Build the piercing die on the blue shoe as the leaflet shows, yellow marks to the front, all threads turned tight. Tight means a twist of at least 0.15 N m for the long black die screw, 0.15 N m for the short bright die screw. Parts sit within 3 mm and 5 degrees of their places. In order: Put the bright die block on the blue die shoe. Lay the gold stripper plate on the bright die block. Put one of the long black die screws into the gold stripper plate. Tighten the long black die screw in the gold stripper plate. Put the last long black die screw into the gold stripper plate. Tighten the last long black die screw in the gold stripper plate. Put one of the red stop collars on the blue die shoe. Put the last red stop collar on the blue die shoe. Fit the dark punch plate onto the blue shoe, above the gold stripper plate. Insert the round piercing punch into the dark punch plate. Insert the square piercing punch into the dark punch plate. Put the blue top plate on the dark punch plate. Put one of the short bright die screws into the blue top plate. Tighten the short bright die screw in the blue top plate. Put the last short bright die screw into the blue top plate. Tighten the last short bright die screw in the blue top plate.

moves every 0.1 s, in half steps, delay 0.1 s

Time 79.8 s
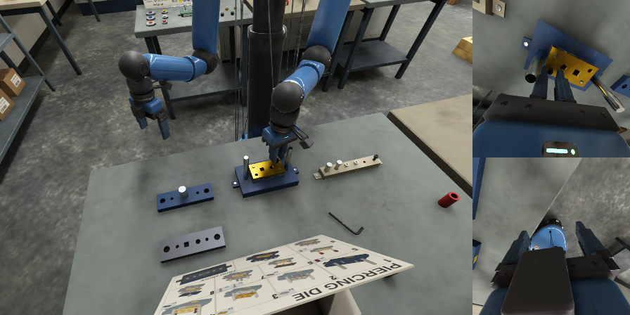C551 R427636394496600494415500552094e468608460 L529643367500600499423499436018e566599437

L500500500500386502500
L500500500500386502500
L500500502500388502500
L502498500500386502500
L500498500500386502500
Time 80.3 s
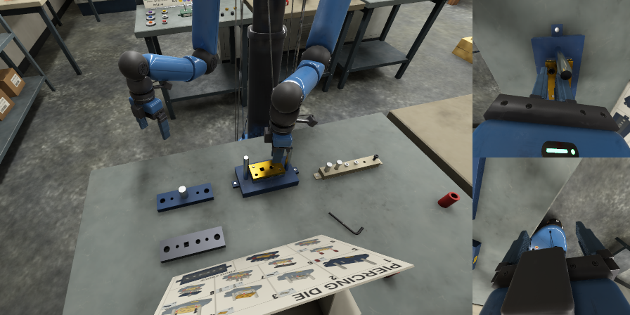C551 R427636394496600494415500552094e468608460 L529643367500600499521499402018e567599437

L500500500502386500500
L500500500502386500500
L500500500500386502500
L500500502500388502500
L500500502500388502500
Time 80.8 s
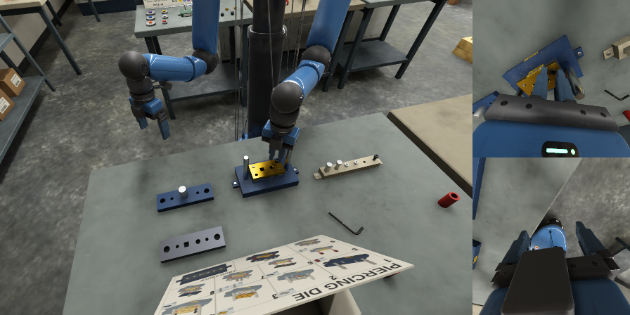C551 R427636394496600494415500552094e468608460 L529643367500600500593500463018e566599437

L500498500500386502500
L500498500500386500500
L500500500500386500500
L500500500500386502500
L500500500500386502500
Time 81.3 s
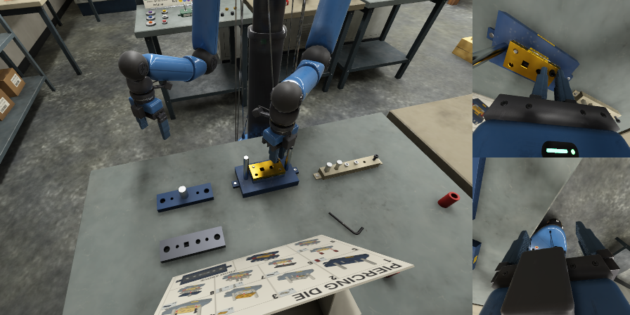C551 R427636394496600494415500552094e468608460 L529643367500600499576500565018e566599437

L500500500500388502500
L502498500500388502500
L504498500500386502500
L504504500500402500500
L504512500500430500500
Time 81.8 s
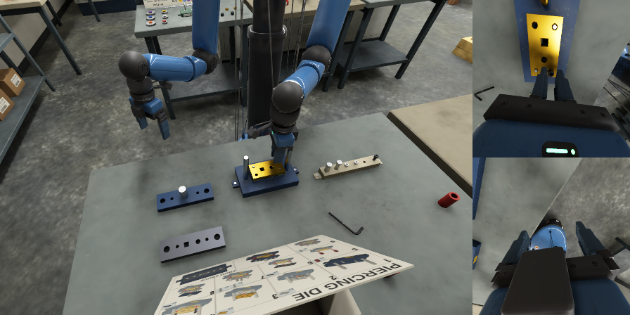C551 R427636394496600494415500552094e468608460 L530643367500600499468501595018e567599437

L502512500500458500500
hold
hold
hold
L500500500500500500482
L502500500
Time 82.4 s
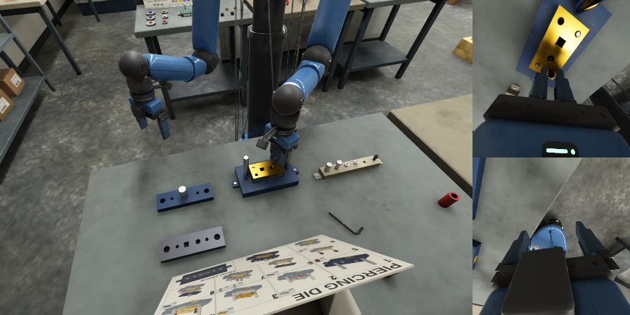C551 R427636394496600494415500552094e468608460 L530645367500600499445501583018e567599437

L502500502
hold
hold
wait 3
L500500500500508500500
L500500500500524500500
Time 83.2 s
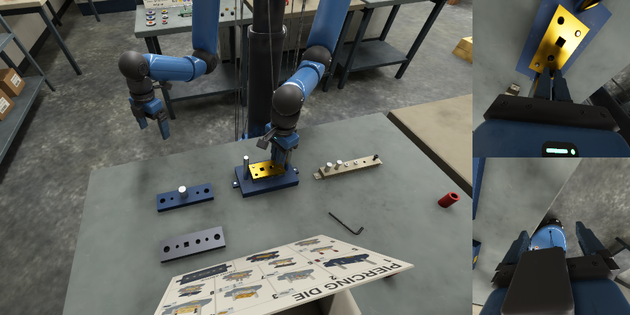C551 R427636394496600494415500552094e468608460 L530645367500600499445501584011e567599437

L500500500500548500500
L500500500500576500500
L502500500500594500500
L502500500500600498500
L500500500500602498500
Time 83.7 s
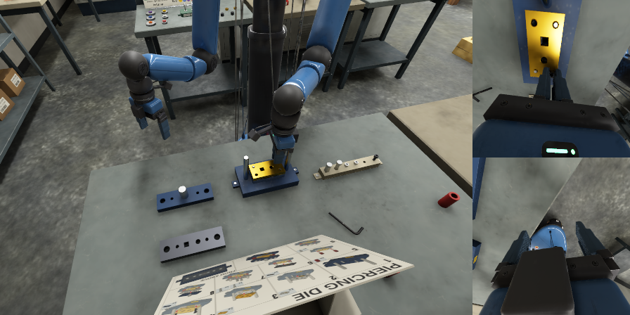C551 R427636394496600494415500552094e468608460 L530645367500600500507500600011e567599437

L500500500500602498500
L500500500500602500500
L500500500500600500500
L502500500500600498500
L502500500498602498500
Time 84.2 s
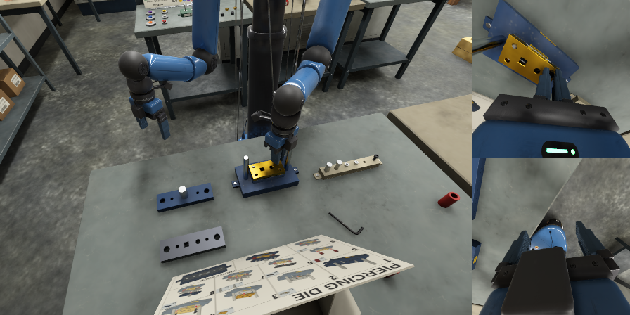C551 R427636394496600494415500552094e468608460 L530645367500600500586500551011e567599437

L500500500500602500500
L500500500500600498500
L500500500500602498500
L500498500500602500500
L500498500500600500500
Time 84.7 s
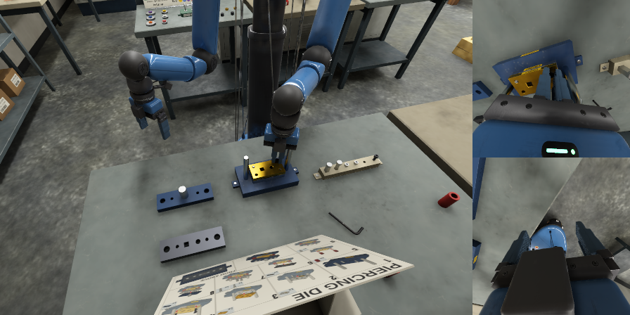C551 R427636394496600494415500552094e468608460 L530645367500600500590500457011e567599437

L500498500498600498500
L502498500498602498500
L502498500500602498500
L500498500500600498500
L500498500500600498500
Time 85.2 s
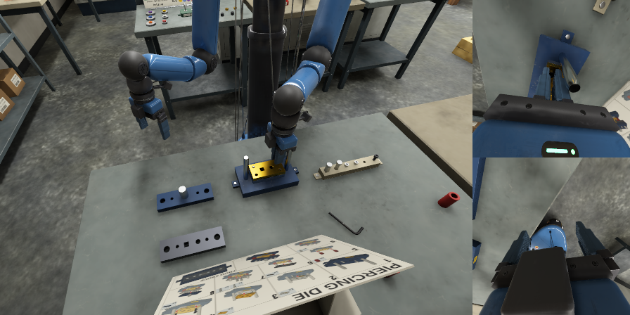C551 R427636394496600494415500552094e468608460 L530645367500600500525500403011e567599437

L500498500500602500500
L500498500498602500500
L500498500498600500500
L502498500500600498500
L502498500500602498500
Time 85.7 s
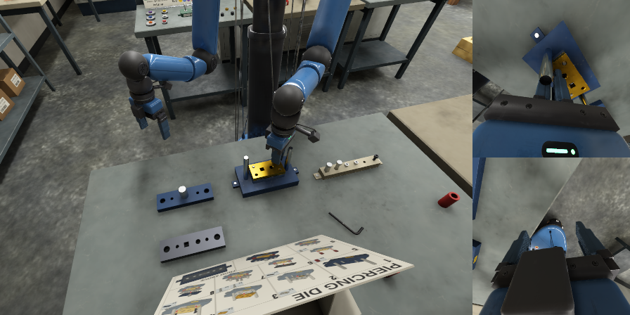C551 R427636394496600494415500552094e468608460 L530646367500600500427500432011e567599437

L500498500498602500500
L500498500498600500500
L500498500500600498500
L500498500500578498500
L500498500500538500500
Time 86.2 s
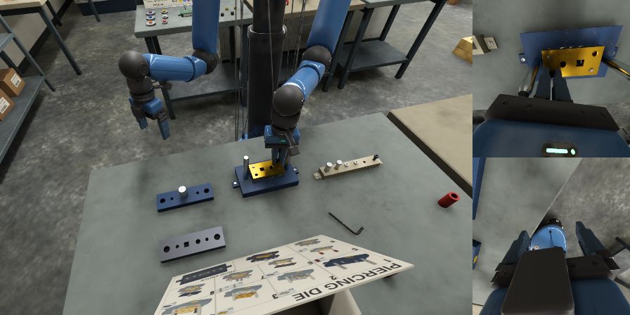C551 R427636394496600494415500552094e468608460 L530646367500600500401500512011e567599437

hold
hold
L502498500498500500510
L500498500498500500507
hold
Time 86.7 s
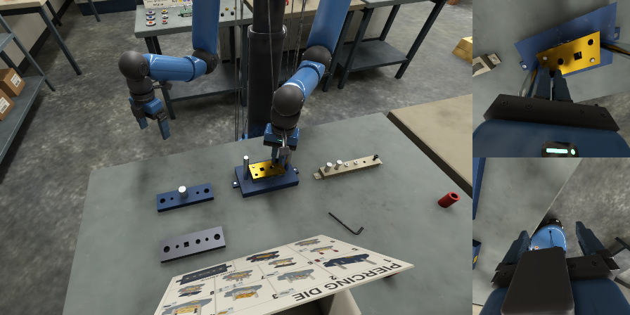C551 R427636394496600494415500552094e468608460 L530646367500600499404500529011e567599438

hold
hold
hold
L500498500502496500500
L500494502502480500500
L498488502500458500500
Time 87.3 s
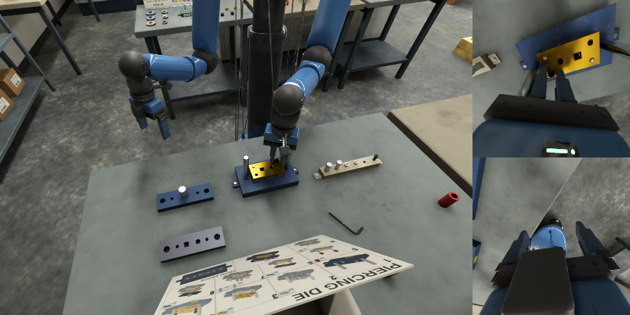C551 R427636394496600494415500552094e468608460 L530645367500600500404500527021e567599437

L496492502500426500500
L496496500500398502500
L498498500500388502500
L500500502500386502500
L500500502500384500500
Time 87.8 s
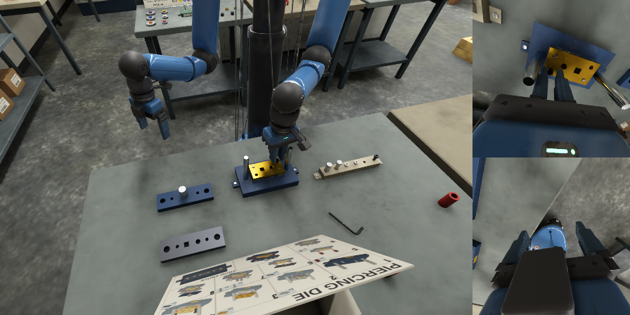C551 R427636394496600494415500552094e468608460 L530644367500600500417499445018e567599437

L500500500500384500500
L500498500500384502500
L500498500500384502500
L500500500502384502500
L500500500502386502500
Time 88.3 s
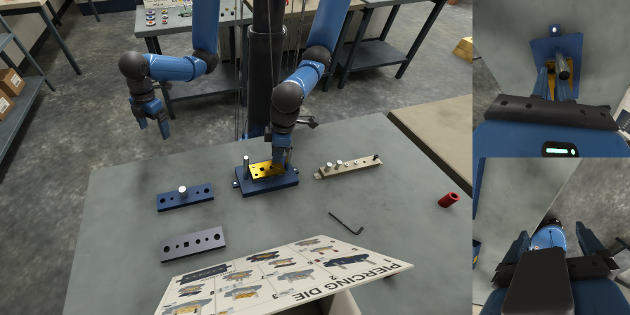C551 R427636394496600494415500552094e468608460 L529644367500600499513499401018e567599437

L500500500500384500500
L500500500500384500500
L500498502500384502500
L500498502500384502500
L500500500500386502500
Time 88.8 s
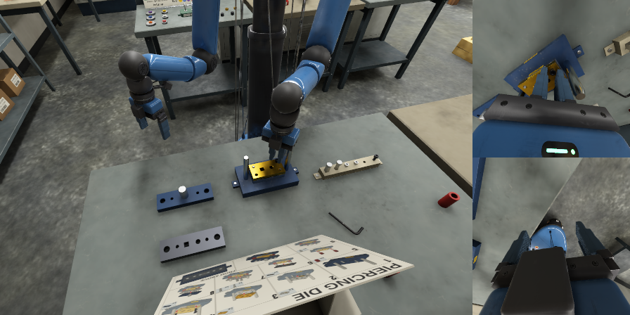C551 R427636394496600494415500552094e468608460 L529644367500600499591500458018e567599437

L500500500500386502500
L500500500502384502500
L500500500502384502500
L500498500500384500500
L502498500500384500500
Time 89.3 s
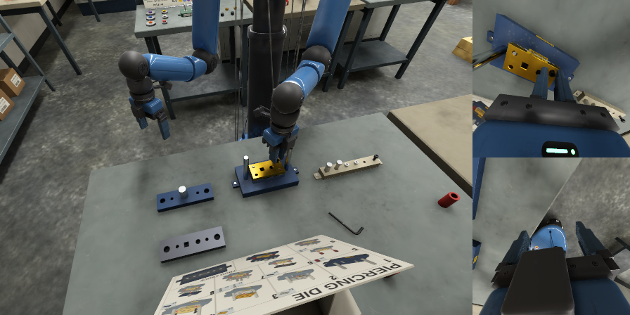C551 R427636394496600494415500552094e468608460 L529644367500600500571500570018e566599437

L502500500500384502500
L504502500500390502500
L504508500500414500500
L504512500500444500500
L502508500500472500500
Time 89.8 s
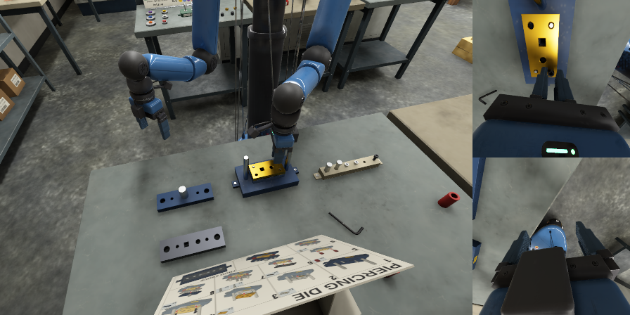C551 R427636394496600494415500552094e468608460 L530645367500600500484500599018e567599437

hold
L500500500
hold
L500500500500500500482
hold
hold
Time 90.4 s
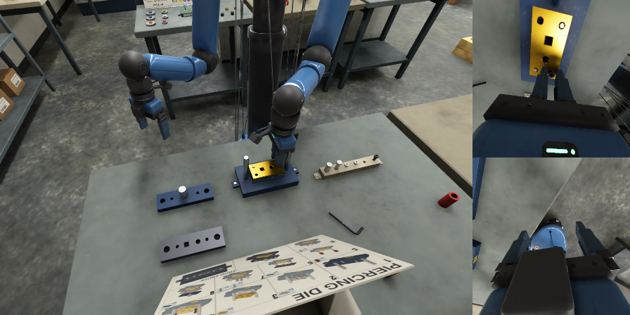C551 R427636394496600494415500552094e468608460 L530646367500600500476500597018e567599437

hold
hold
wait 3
L500500500500502500500
L500500500500516500500
L500500500500534500500
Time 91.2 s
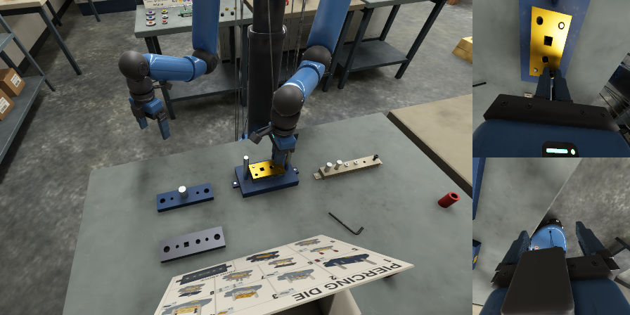C551 R427636394496600494415500552094e468608460 L530646367500600500482500598011e567599437

L500500500500564500500
L500500500500590500500
L500498500498598500500
L500498500498600498500
L500498500500602498500
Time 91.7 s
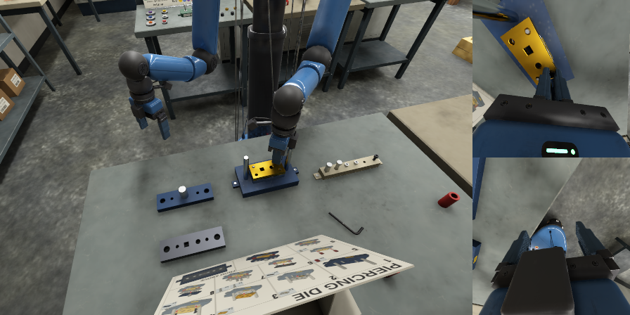C551 R427636394496600494415500552094e468608460 L530646367500600499550501587011e567599438

L500498500500602498500
L500498500500602500500
L500498500500602500500
L500498500500602498500
L500498500500602498500
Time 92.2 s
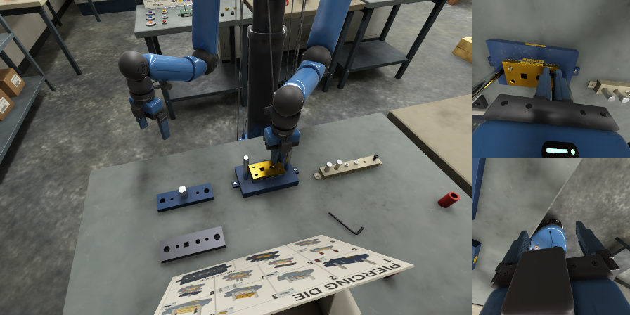C551 R427636394496600494415500552094e468608460 L530646367500600500600500497011e567599437

L500498500498602500500
L500498500498602500500
L500498500500602498500
L500498500500602498500
L500498500500602498500
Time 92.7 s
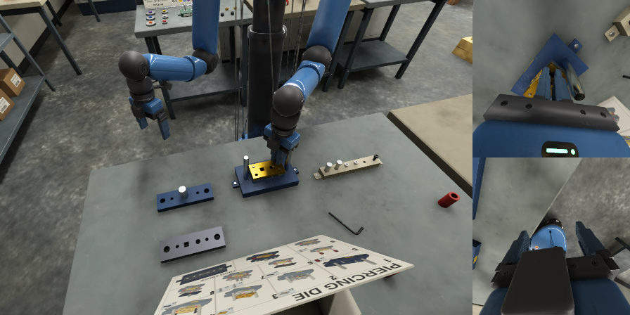C551 R427636394496600494415500552094e468608460 L530646367500600500561500421011e567599437

L500498500498602498500
L500498500498602500500
L500498500500602500500
L500498500500602498500
L500498500498602498500
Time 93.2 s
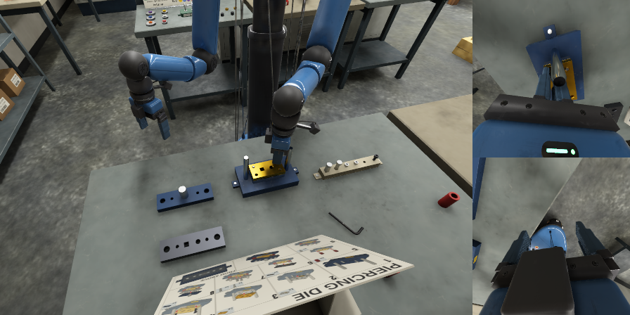C551 R427636394496600494415500552094e468608460 L530646367500600500468500405011e567599437

L500498500498602500500
L500498500500602500500
L500498500500600500500
L500498500500602500500
L500498500498602498500
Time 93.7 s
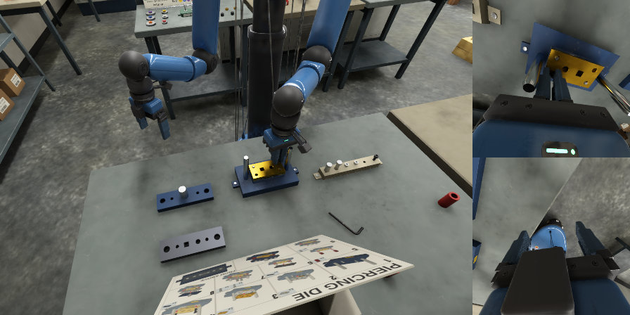C551 R427636394496600494415500552094e468608460 L530646367500600500401500483011e567599437

L500498500498594498500
L500498500500558500500
L500498500500520500500
hold
hold
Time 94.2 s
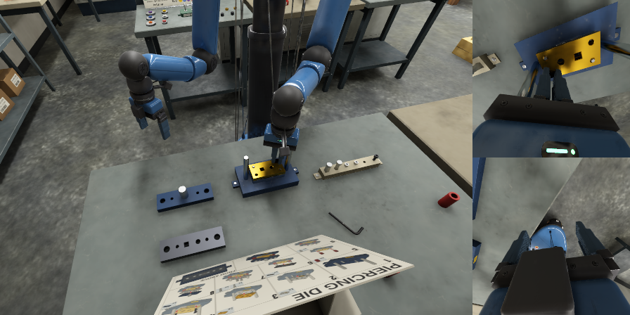C551 R427636394496600494415500552094e468608460 L530646367500600500404500528011e567599438

L500498500500500500510
L500498500500500500507
hold
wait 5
L500498502500496500500
L498492502500480500500
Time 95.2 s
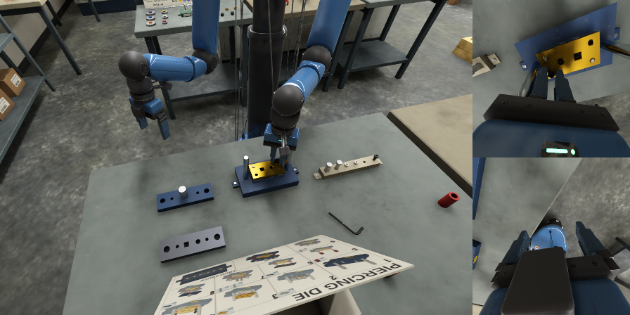C551 R427636394496600494415500552094e468608460 L530646367500600500404500528018e567599437

L498488502500458500500
L496490500500426502500
L496496500500400502500
L498500500500388500500
L500500502500384500500
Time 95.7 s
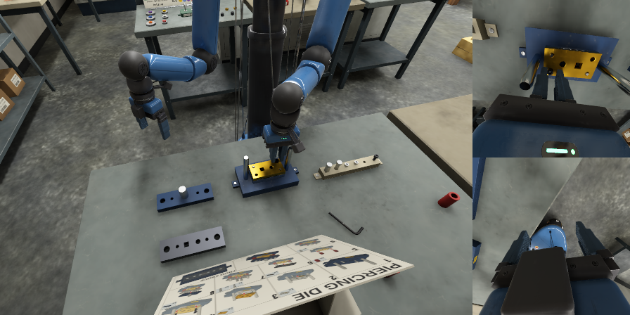C551 R427636394496600494415500552094e468608460 L529644367500600499407500464018e566599437

L500498502500384502500
L500500500500384502500
L500500500500384502500
L500498500502384502500
L500500500502384502500
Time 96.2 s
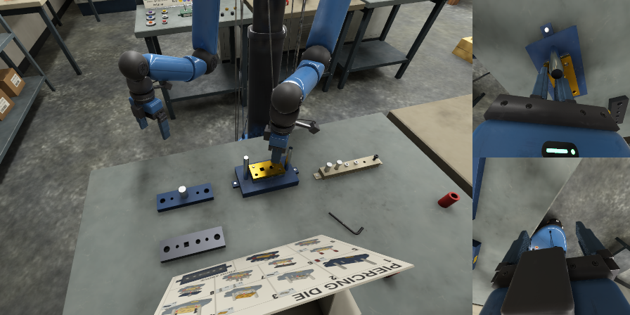C551 R427636394496600494415500552094e468608460 L529644367500600499491499400018e567599437

L500500500500384500500
L500500502500386500500
L500498502500384502500
L500498500500384502500
L500500500500384502500
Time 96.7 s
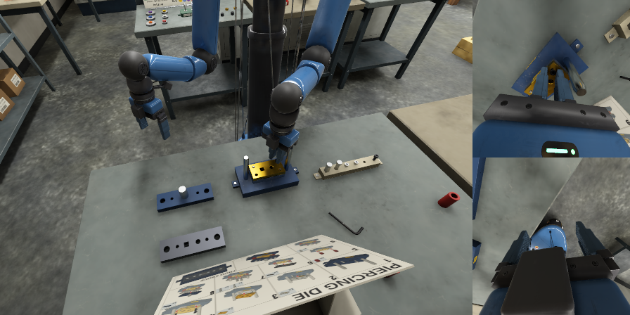C551 R427636394496600494415500552094e468608460 L529644367500600499579500438018e567599437

L500500500500384502500
L500500500502386502500
L500500500502386502500
L500500500500384500500
L500500500500384500500
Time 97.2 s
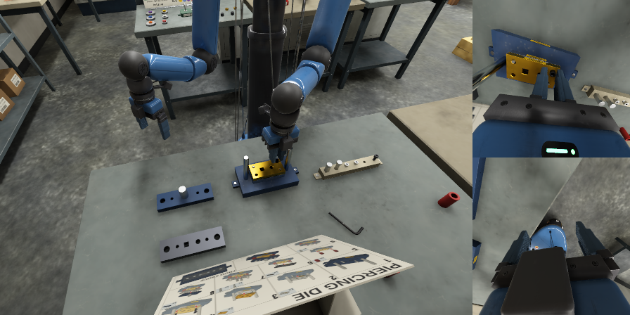C551 R427636394496600494415500552094e468608460 L529644367500600500590501543018e567599437

L500498500500384502500
L504498500500384502500
L506500500500390502500
L504508500500414500500
L502514500500444500500
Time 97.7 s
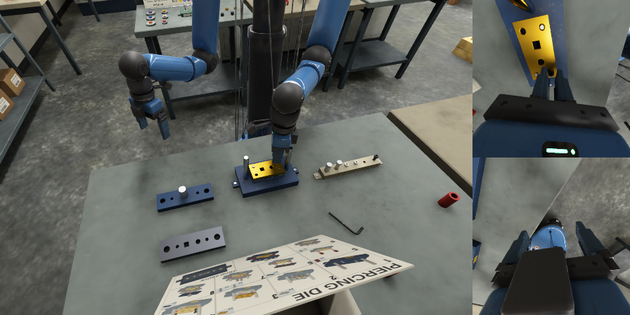C551 R427636394496600494415500552094e468608460 L530644367500600500503500600018e567599437

L502510500500472500500
hold
L500498500
hold
L500498500500500500482
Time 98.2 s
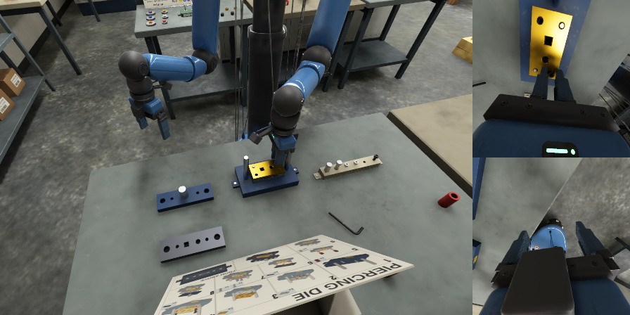C551 R427636394496600494415500552094e468608460 L530646367500600500476500597018e567599438

hold
hold
hold
hold
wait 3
L500500500500504500500
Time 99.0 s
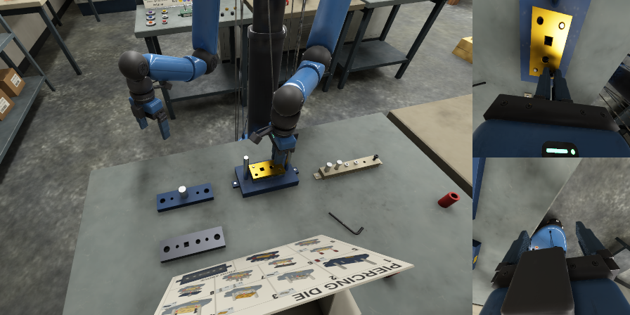C551 R427636394496600494415500552094e468608460 L530646367500600500476500597011e567599437

L500500500500516500500
L500500500500534500500
L500500500500562500500
L500500500500588500500
L500498500500600500500
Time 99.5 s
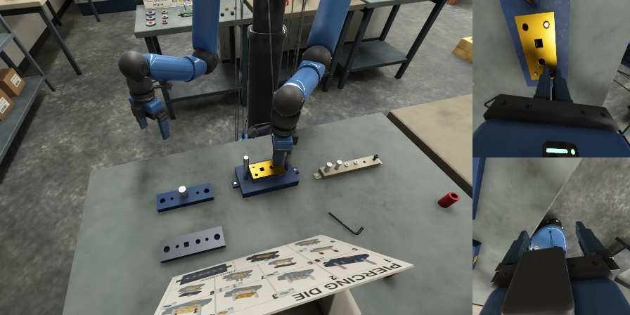C551 R427636394496600494415500552094e468608460 L530646367500600500523500597011e567599437

L500498500498602498500
L500498500498602498500
L500498500500602498500
L500498500500602500500
L500498500500602500500
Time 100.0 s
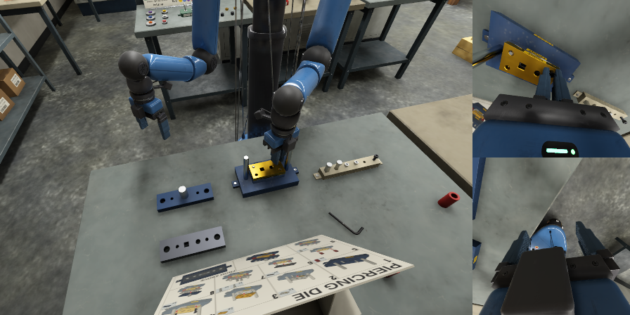C551 R427636394496600494415500552094e468608460 L530646367500600500594500535011e567599438

L500498500500602498500
L500498500500602498500
L500498500500602498500
L500498500498602500500
L500498500498602500500
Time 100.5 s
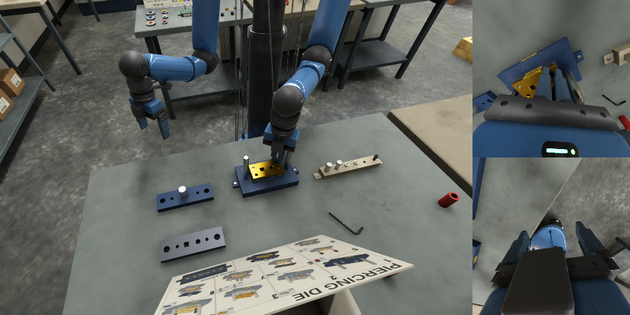C551 R427636394496600494415500552094e468608460 L530646367500600500587500450011e567599437

L500498500500602498500
L500498500500602498500
L500498500498602498500
L500498500498602500500
L500498500500602500500
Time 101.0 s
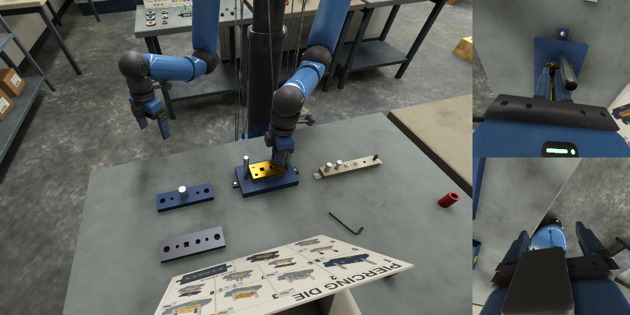C551 R427636394496600494415500552094e468608460 L530646367500600500507500400011e567599438

L500498500500602498500
L500498500498602498500
L500498500498602500500
L500498500500602500500
L500498500500602498500
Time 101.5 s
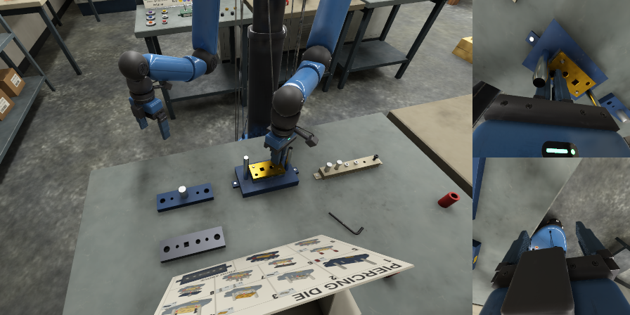C551 R427636394496600494415500552094e468608460 L530646367500600500415500447011e567599437

L500498500498602498500
L500498500498602500500
L500498500500594500500
L500498500500558500500
hold
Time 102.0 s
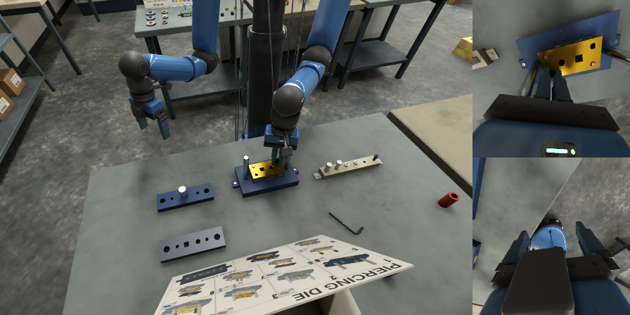C551 R427636394496600494415500552094e468608460 L530646367500600500404500527011e567599438

hold
L500498500500500500500
L500498500500500500510
L500498500500500500507
hold
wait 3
